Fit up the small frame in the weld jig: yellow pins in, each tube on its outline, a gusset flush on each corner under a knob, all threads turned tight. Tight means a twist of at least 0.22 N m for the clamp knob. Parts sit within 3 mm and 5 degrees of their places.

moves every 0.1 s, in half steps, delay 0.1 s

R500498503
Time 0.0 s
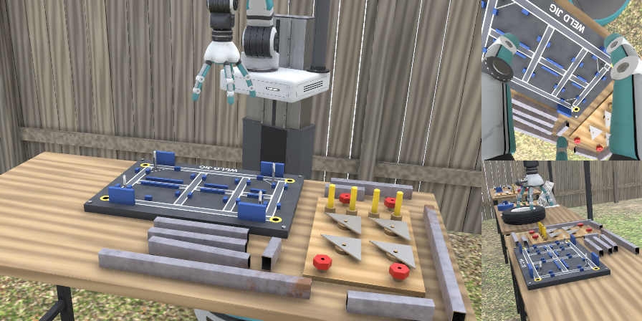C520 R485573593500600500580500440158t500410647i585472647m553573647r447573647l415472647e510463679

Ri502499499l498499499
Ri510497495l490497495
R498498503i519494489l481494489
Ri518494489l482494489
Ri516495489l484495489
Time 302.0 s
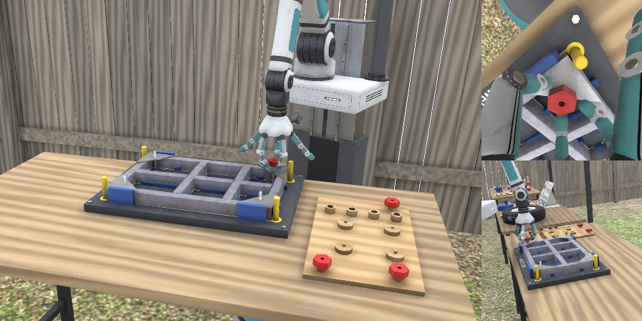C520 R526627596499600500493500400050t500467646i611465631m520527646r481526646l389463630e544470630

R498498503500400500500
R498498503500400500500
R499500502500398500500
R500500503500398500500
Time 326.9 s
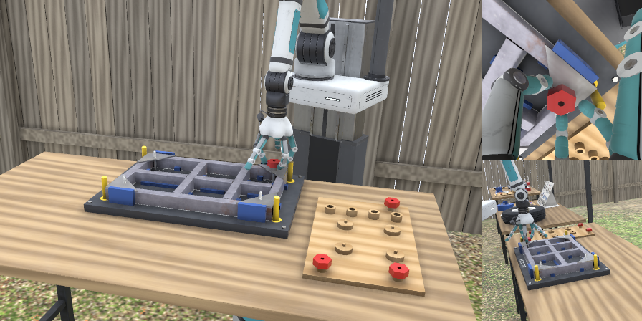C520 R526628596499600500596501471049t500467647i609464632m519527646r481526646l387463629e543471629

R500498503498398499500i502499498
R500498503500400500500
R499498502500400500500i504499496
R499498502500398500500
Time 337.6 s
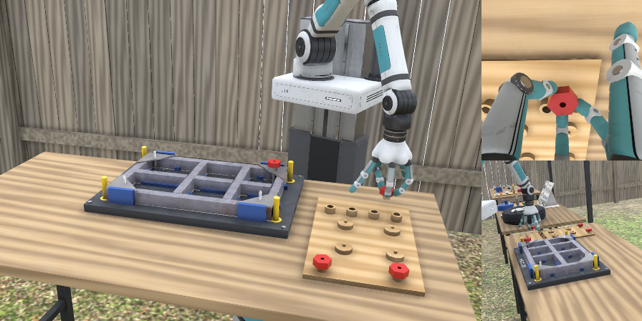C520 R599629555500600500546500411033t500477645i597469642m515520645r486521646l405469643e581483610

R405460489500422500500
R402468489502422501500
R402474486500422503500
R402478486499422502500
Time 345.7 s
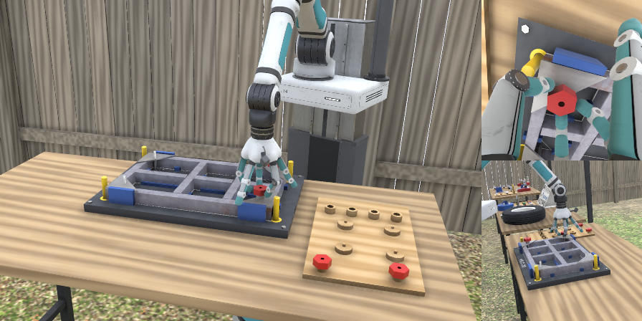C520 R513628542500600500424500565046t500469646i602467639m518525645r482525646l404469642e538489606

R500498503500398500500i509497493m501502501
R500498503500400500500i509497492r499501501l485495488
R499498502498400499500i507498494
R499498502498398499500l491497493
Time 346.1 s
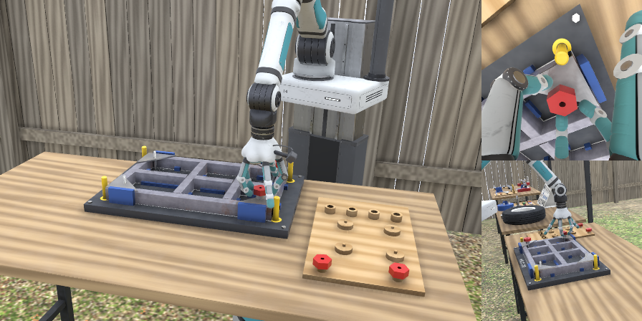C520 R513628542500600500400500494050t500467646i607465635m519527646r481527647l392465633e538489606

R499498504500398500500l496499496
R499498504500398500500i504499497
R500498503500400500500
R499498502500400500500i504499497
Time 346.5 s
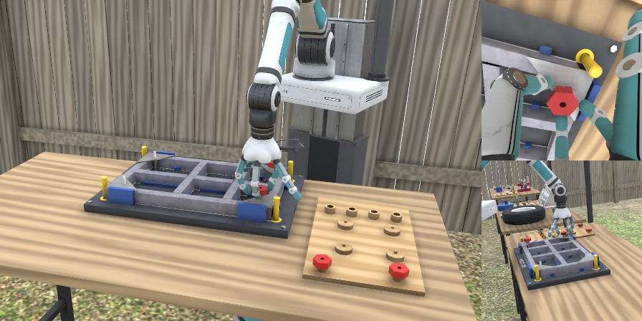C520 R513628542500600500440500420050t500467646i610464632m519527646r481527647l388464629e538489606

R499498502500398500500i503499497
R500498503500398500500
R500498503500400500500i503499497
R500498503500400500500
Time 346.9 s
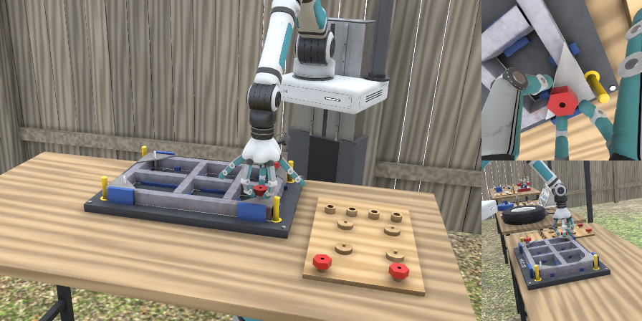C520 R513628542500600501504501400050t500467646i610464632m519527646r480527647l388464629e538489606

R500498503500398500500
R499498504500398500500
R498498503498400499500
R499498502498400499500
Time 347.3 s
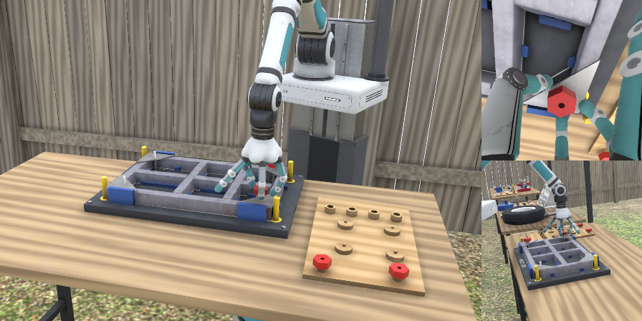C520 R513628542500600500572500431050t500467646i612464630m519527646r480527647l388464629e538489606

R500498503500398500500
R500498503500398500500
R499498502500400500500
R499498502500400500500
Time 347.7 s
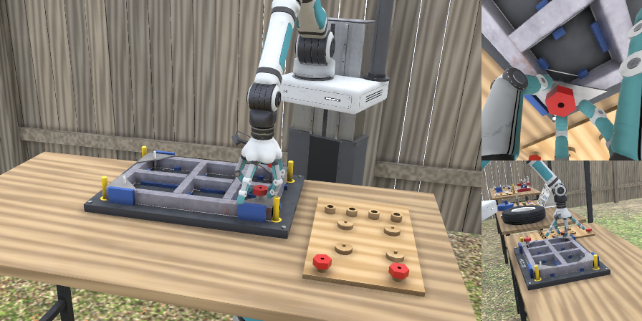C520 R513628542500600500600500501050t500467646i612464630m519527646r480527647l388464629e538489606

R500498503500398500500
R499498504498398499500
R499498504498400499500
R500498503500410500500
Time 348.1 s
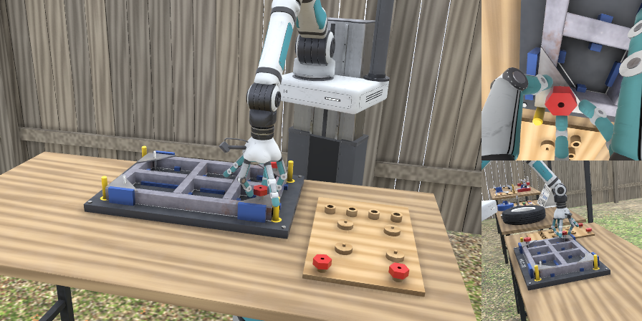C520 R513628543500600500571500571050t500467646i612464630m519527646r480527647l388464629e538489606

R500498503500446500500
R499498502500482500500
hold
hold
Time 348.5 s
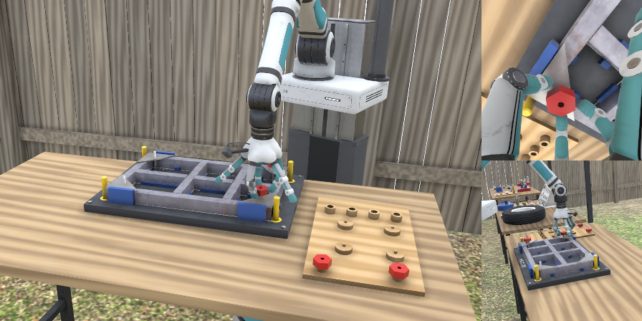C520 R513628542500600500552500586050t500467646i612464630m519527646r480527647l388464629e538489606

Rt500501500i501500499m499499500r502498499
R500498503498502499500t500505500m497496500r503495499
R500498503500504500500t500508500m495493500r503496500
R499498504499508502500t500504500m497496500r503496500
R500498503499520502500t500504500i502499498m497496500r503497500
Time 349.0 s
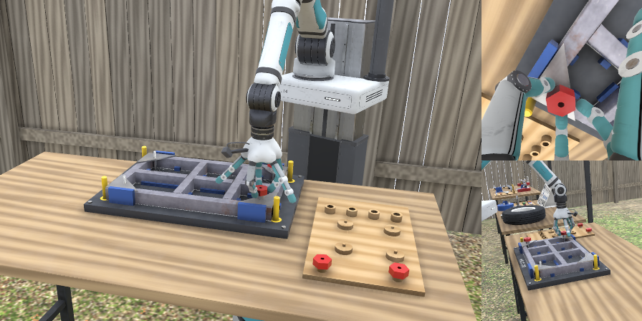C520 R513628542500600500555500584038t500473646i611464631m516522647r483523647l388464629e538489606

R500498503500536500500t500504500m498496500r503496500
R499498502500564500500t500506498m497495498r503496498l500500501
R498498503500588500500t500518490i498500501m489487491r509487492l504501504
R499498502500598500500t500527482i495502504m483479484r515479485l506502505
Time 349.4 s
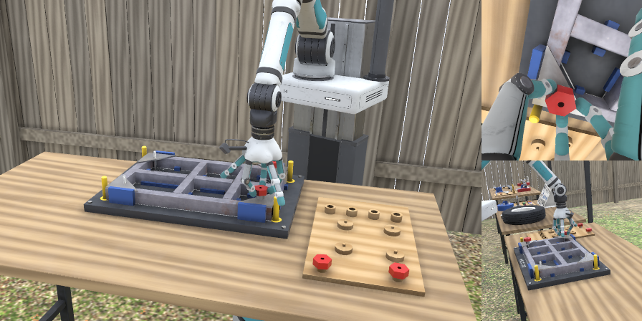C520 R513628542500600500586500551034t500476646i611464631m516520647r485521646l388463630e538489606

R499498502500602500500t500527482i493502506m483478484r515479485l507502506
R500496503500602500500t500528481i494502504m482477483r516478484l507502506
R499496504499602502500i496501503m481477482l504501503
R498496503499602502500l503501502
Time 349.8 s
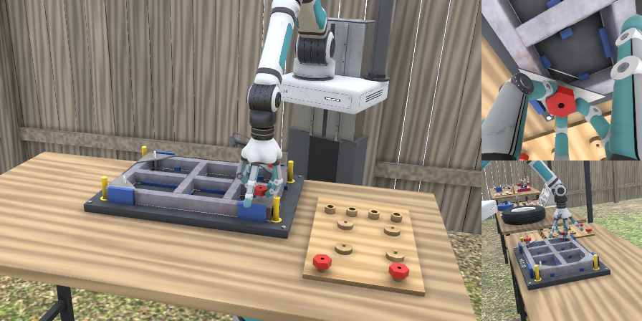C520 R513628542500600500597500476033t500477645i600467640m515520646r485520646l398467638e538489606

R499496502500602500500r517478483
R498496503500602500500i501500499l503501502
R498496503500602500500m481478482l504501502
R498496503500602500500
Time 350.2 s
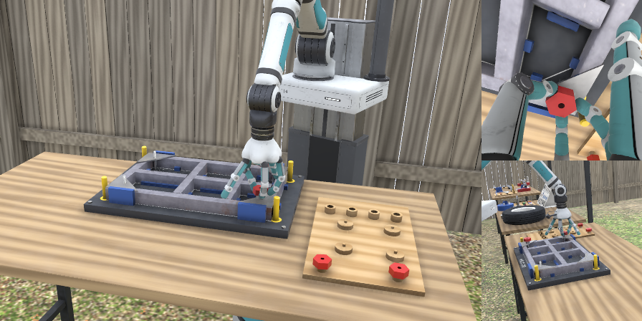C520 R513628542500600500552500415033t500477645i597468642m516520646r485520646l401468640e538489606

R498496503500602500500i502499498r517478484l503501502
R499496504502602501500m480478482l505502503
R499496504502602501500
R499496504500602500500t500527482l502501501
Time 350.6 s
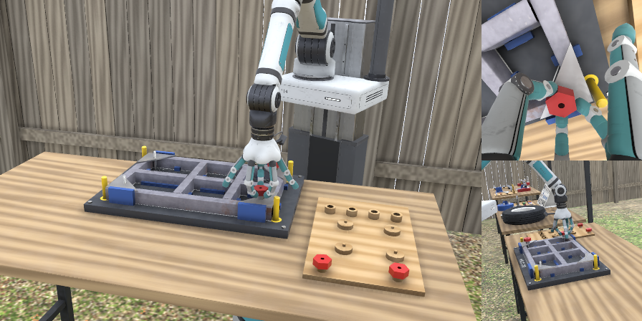C520 R513628542500600500478500403033t500477645i595469643m516520646r485520646l406469643e538490606

R498496506500602500500r517479484l501501500
R498496506500602500500
R499496504502600501500m479478482l502501501
R499496504503600500500l503501501
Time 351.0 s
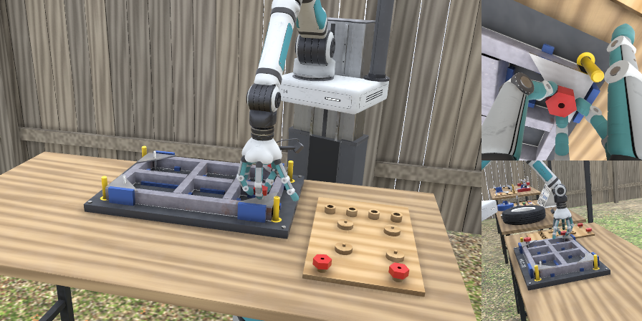C520 R513628542500600500416500446033t500477645i595469643m516520646r486520646l408470644e538489606

R498496506500602500500
R498496506500602500500
R499496504500602500500
R499496504500602500500
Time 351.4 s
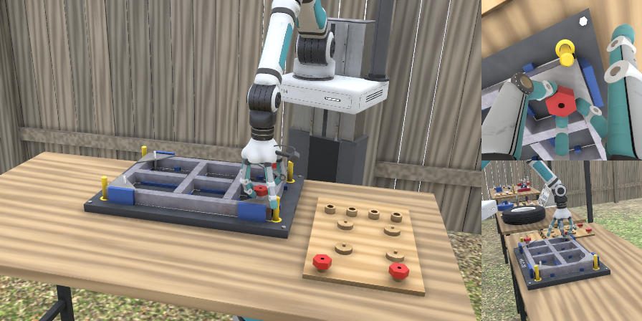C520 R513628542500600500402500520033t500477645i595469643m515520646r485520646l411471645e538489606

R501496506500602500500
R501496506500602500500
R501496506500602500500
R501496506500602500500m478479481r518480484
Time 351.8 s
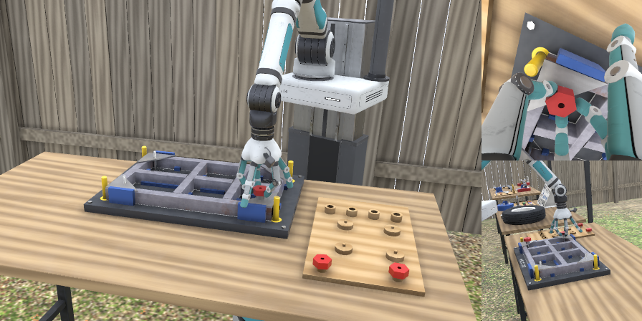C520 R513628542499600500445500583033t500477645i595469643m515520646r485520646l411471645e538489606

R499496504500602500500
R499496504498602499500
R501496506498592499500
R501496506500554500500
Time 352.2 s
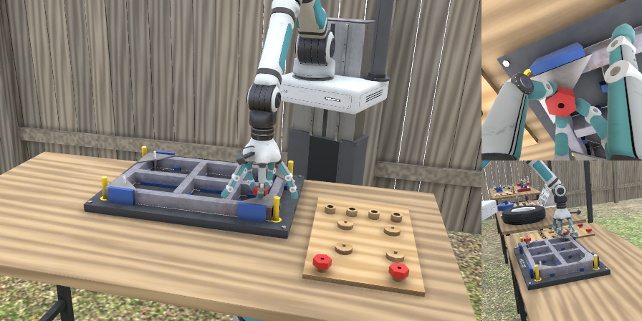C520 R513628542500600499516501599033t500477645i595469643m515520646r485520646l411471645e538489606

hold
R500496503500502500500
hold
hold
R500496503500496500500t500520488i503499498m485484488r514485489
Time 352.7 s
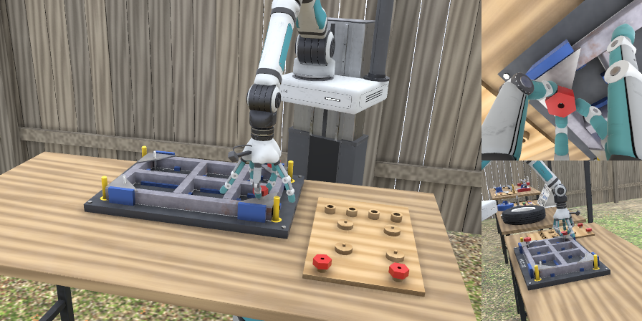C520 R513628542500600500524500597033t500477645i595469643m515520646r485520646l411471645e538489606

R500496503500490500500t500506497i501500499m495495497r505496497
R500496503500476500500t500499500i501500500m501500500r500501500
R500496503498460499500
R500496503498434499500i502499499m500501500
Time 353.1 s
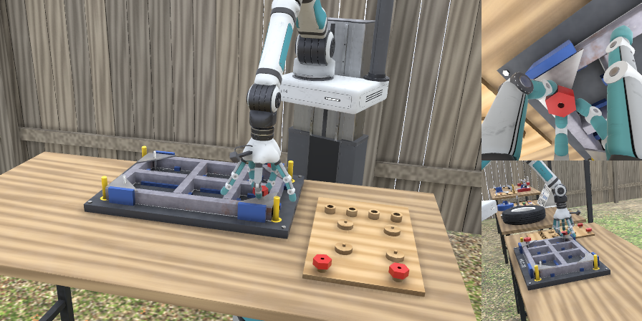C520 R513628542500600500511500599036t500475646i594469644m516521646r484521646l411471645e538489606

R499498504500410500500t500500499r500501500
R499498504500400500500t500497500i503499498m502503500r499503500l496499498
R499498504500398500500t500493500i508498495m503504500r497505500l489496494
R499498504500398500500t500493501i512496491m503504500l487495492
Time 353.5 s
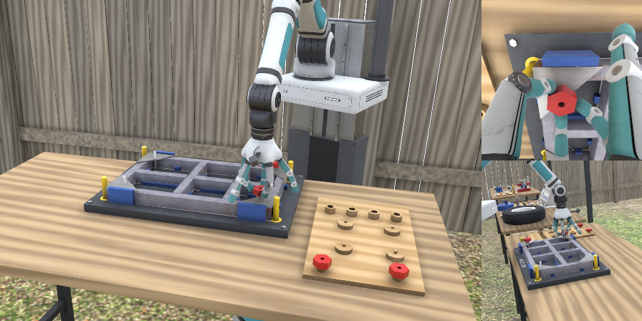C520 R513628542500600500446500584041t500472646i595469643m517523646r483523646l409471644e538489606

R500498503500398500500t500494500i509497493r498503500l487496492
R499498502500398500500t500498500i511496491l489496492
R499498502500398500500i510497492l491497494
R499498502500400500500t500501500l493498494
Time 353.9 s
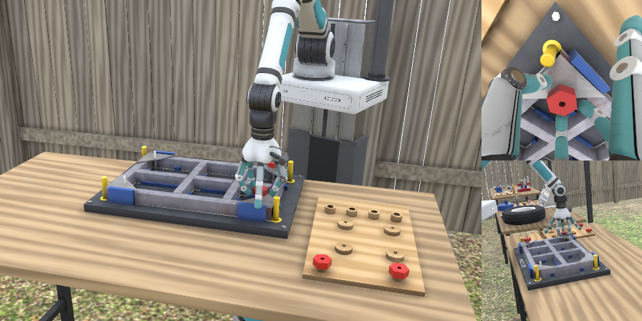C520 R513628542500600500403500522050t500466646i605466636m519526647r480527646l394465634e538489606

R500498503498400499500i504499496
R500498503501398498500i503499497l497499497
R500498503500398500500t500501501
R499498502500398500500
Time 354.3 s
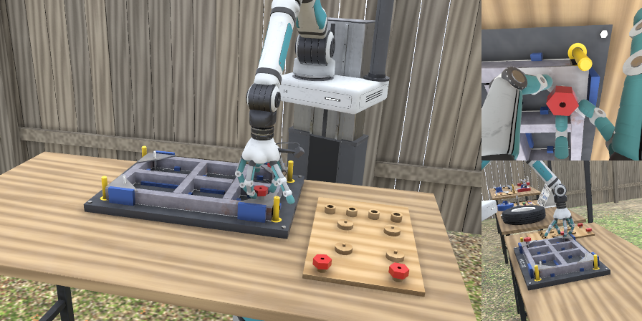C520 R513628542500600500415500448050t500467646i611464630m519526647r480527646l388464630e538489606

R499498504500398500500
R500498503500398500500
R500498503500400500500
R499498502500400500500
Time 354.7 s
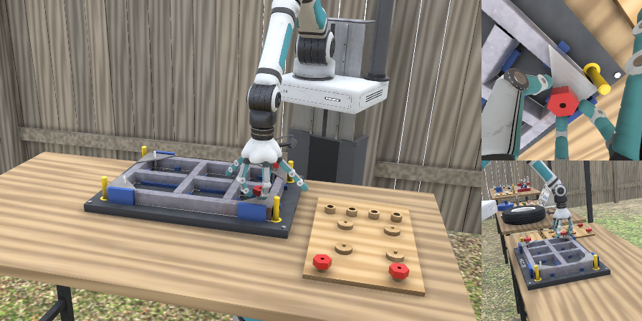C520 R513628542500600500476500403049t500467647i613463629m519526647r480527646l387463629e538489606

R499498502500398500500
R499498504500398500500
R499498504500398500500
R500498503500398500500
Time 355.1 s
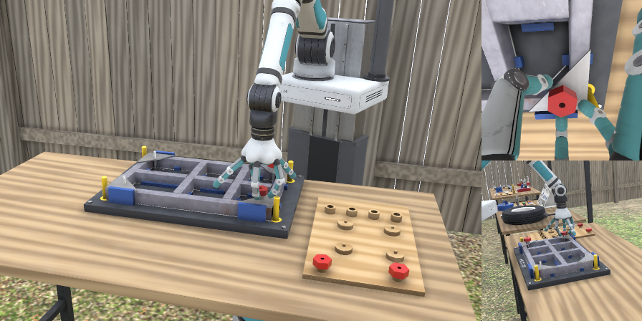C520 R513628543500600500551501414049t500467647i613463629m519526647r480527646l387463629e538489606

R499498502500398500500
R499498502500398500500
R500498503500400500500
R500498503500400500500
